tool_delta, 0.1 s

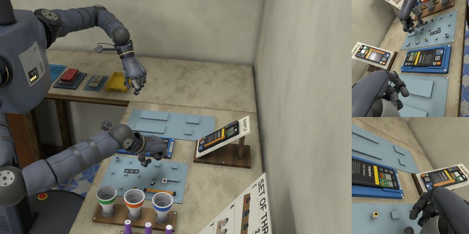R -50 793 934, 12 99 11, 69 -16 71, 4, tips 17 33 107, 18 61 108, 7 43 74, -10 40 66, -21 39 60. L -149 723 1266, 0 100 0, -57 0 82, 23, tips 16 -20 107, 17 -73 108, 6 -43 74, -10 -40 66, -22 -39 59. Base. Camera 1644, 2 55 84, 100 -3 0

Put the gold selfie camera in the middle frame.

R490464494509505464501t500500500i501499500m500500500r500500500l499500499 L500500500500500500501t500500500i500500499m500500500r500500500l501500499 B500500500
